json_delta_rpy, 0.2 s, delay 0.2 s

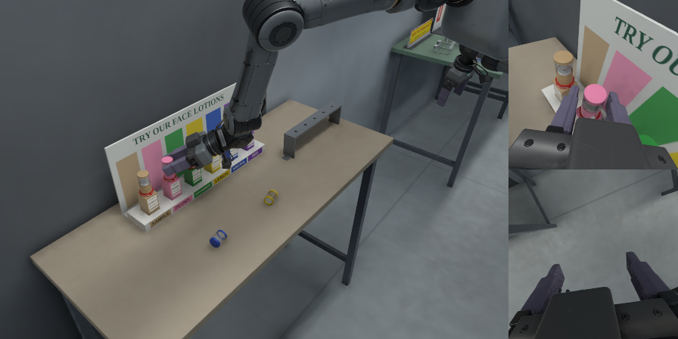R 299 -238 933, 19 -6 -98, 25 -96 11, 94. L 263 786 955, 27 86 -43, 95 -30 0, 42. Base. Camera -647 919 1611, 73 -31 -60, -39 -92 0

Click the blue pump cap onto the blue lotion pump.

{"left": {"position": {"x": -23.6, "y": -14.9, "z": 6.9}, "rotation": {"roll": -2.3, "pitch": 7.6, "yaw": -4.6}, "grip": 0.50}}
